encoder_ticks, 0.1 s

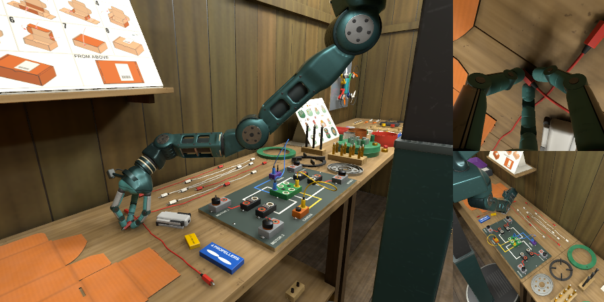R joints -37 39 49 54 -56 110, 484 445 18, 1 33 -94, -2 -94 -33, 14, tips 0 -15 152, 13 8 153, -13 8 153. Torso joints 646. Base. Camera -172 689 396, 69 -68 -27, -71 -71 -3
1626,2492,2604,2661,1406,3296,14,0,-15,152,13,8,153,-13,8,153,646,0,0,2048

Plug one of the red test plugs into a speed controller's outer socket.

1621,2503,2574,2665,1418,3285,12,0,-18,153,9,5,153,-14,8,153,645,0,0,2048
